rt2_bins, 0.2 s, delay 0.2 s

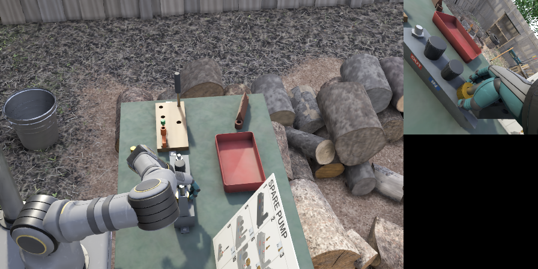R 370 263 67, -1 -1 -100, 99 15 -1, 37, tips 12 14 105, 20 64 105, 5 63 106. Base. Camera 351 -682 1194, 6 73 -68, 100 -9 -1

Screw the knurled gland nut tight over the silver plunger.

0 128 128 129 129 128 152 139 128 129 128 128 128 128 128 128 128 128 128 128
